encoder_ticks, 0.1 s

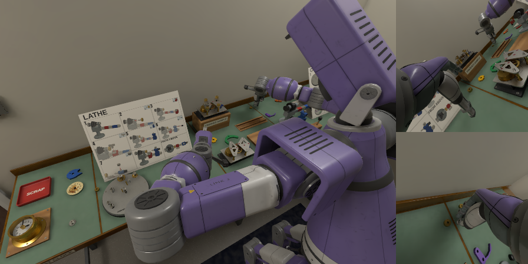R joints 91 30 -71 58 32 -79 83, 670 -299 27, 0 0 -100, 61 -79 0, 0, tips 15 39 124, 24 53 126, 6 53 125, -10 40 63. L joints 20 95 -26 139 -10 -20 85, 419 216 120, 42 -19 -89, -74 49 -45, 96, tips 15 12 123, 24 -105 124, 6 -106 125, -10 -40 66. Torso joints 446. Base. Camera -74 507 713, 66 -34 -67, -46 -89 0
3084,2388,1243,2708,2417,1146,2995,0,15,39,124,24,53,126,6,53,125,-10,40,63,2274,3132,1749,3625,1933,1821,3014,96,15,12,123,24,-105,124,6,-106,125,-10,-40,66,446,0,0,2048

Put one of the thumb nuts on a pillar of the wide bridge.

3089,2376,1245,2718,2414,1132,2994,26,15,25,124,24,68,125,6,67,125,-10,40,65,2274,3132,1749,3624,1933,1821,3014,96,15,12,123,24,-106,124,5,-106,125,-10,-40,66,446,0,0,2048
